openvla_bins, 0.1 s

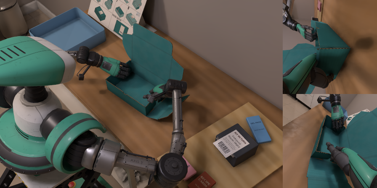R 85 48 1404, 9 68 73, -49 -60 63, 0, tips 65 96 80, 23 73 101, 5 76 107, -13 71 102, -31 63 88. L -92 -105 1571, 51 5 86, -75 -47 47, 10, tips 15 -41 121, 21 -66 124, 4 -66 125, -12 -65 122, -28 -67 110. Base. Camera 1157, -6 -65 -76

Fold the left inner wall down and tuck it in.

128 128 128 128 128 128 0 128 128 128 128 128 128 128 128 128 128 128 128 128 128 128 128 128 128 128 128 128 0 129 127 128 128 129 128 128 128 128 128 129 128 128 129 128 128 128 128
